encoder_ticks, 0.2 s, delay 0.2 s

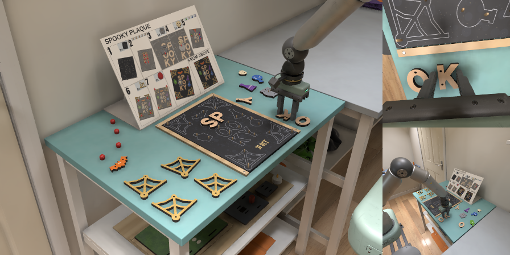R joints 37 40 23 109 -25 36 -87, 503 -161 814, 0 0 -100, 100 -2 0, 39. Torso joints 492. Base. Camera -42 883 1537, 56 -61 -56, -74 -67 -1
2470,2505,2308,3290,1760,2456,1057,39,492,0,0,2048

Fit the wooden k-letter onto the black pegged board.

2473,2496,2312,3290,1765,2464,1057,22,492,0,0,2048
